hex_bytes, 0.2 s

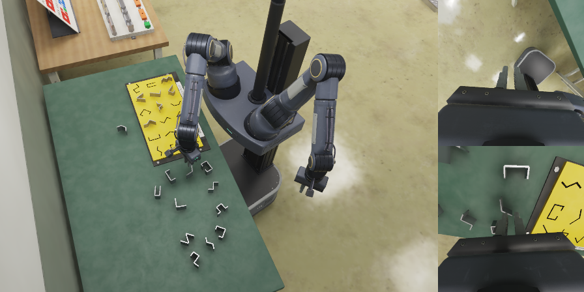R -50 1378 807, 0 100 1, -64 0 77, 13. L 412 1311 653, 0 100 0, -91 0 41, 13. Base. Camera 1457, 5 84 54, 100 -6 0

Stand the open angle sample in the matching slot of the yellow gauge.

8677398477F980B82FE11800800800800800800E14800800800
